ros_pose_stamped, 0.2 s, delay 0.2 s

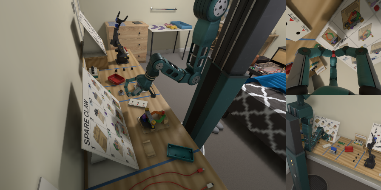R 438 69 107, 81 14 -57, 50 34 80, 8, tips 0 -12 135, 11 6 136, -10 6 136. Base. Camera 405 629 565, -8 -76 -64, -100 7 5
pose: {position: {x: 0.4379, y: 0.0694, z: 0.1070}, orientation: {x: 0.482, y: 0.743, z: 0.316, w: 0.341}}
gripper: {position: 0.0079}
thumb: {thumb_x: 0.0000, thumb_y: -0.0121, thumb_z: 0.1347}
index: {index_x: 0.0112, index_y: 0.0065, index_z: 0.1358}
middle: {middle_x: -0.0102, middle_y: 0.0059, middle_z: 0.1361}
base: {forward: 0.0000, left: 0.0000, turn_left: 0.000}

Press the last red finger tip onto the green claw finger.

pose: {position: {x: 0.3781, y: 0.1207, z: 0.1022}, orientation: {x: 0.675, y: 0.597, z: 0.404, w: 0.157}}
gripper: {position: 0.0000}
thumb: {thumb_x: 0.0000, thumb_y: -0.0052, thumb_z: 0.1306}
index: {index_x: -0.0017, index_y: -0.0005, index_z: 0.1259}
middle: {middle_x: 0.0028, middle_y: -0.0011, middle_z: 0.1251}
